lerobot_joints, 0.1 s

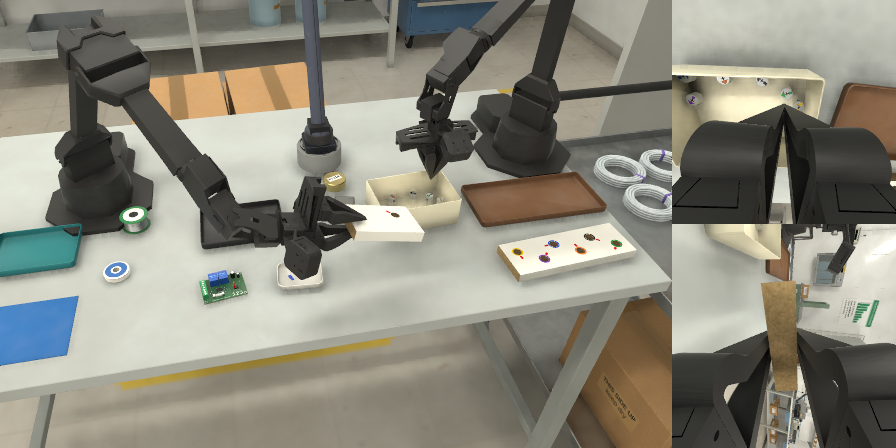R joints 38 28 98 97 55 -39, 385 -4 986, -9 96 -25, -11 24 96, 17. L joints 65 -1 122 -1 60 68, 195 194 922, 1 2 -100, -4 100 2, 0. Camera 1032 -176 1562, -74 15 -65, 20 98 0
{"right_j1.pos": 38.2, "right_j2.pos": 28.3, "right_j3.pos": 97.8, "right_j4.pos": 97.2, "right_j5.pos": 55.1, "right_j6.pos": -39.0, "right_grip.pos": 26, "left_j1.pos": 64.7, "left_j2.pos": -1.3, "left_j3.pos": 122.1, "left_j4.pos": -1.1, "left_j5.pos": 60.0, "left_j6.pos": 67.8, "left_grip.pos": 0}

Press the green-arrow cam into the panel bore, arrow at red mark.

{"right_j1.pos": 38.2, "right_j2.pos": 28.3, "right_j3.pos": 97.8, "right_j4.pos": 97.2, "right_j5.pos": 55.1, "right_j6.pos": -39.0, "right_grip.pos": 11, "left_j1.pos": 64.7, "left_j2.pos": 0.2, "left_j3.pos": 122.5, "left_j4.pos": -1.2, "left_j5.pos": 59.5, "left_j6.pos": 68.1, "left_grip.pos": 0}
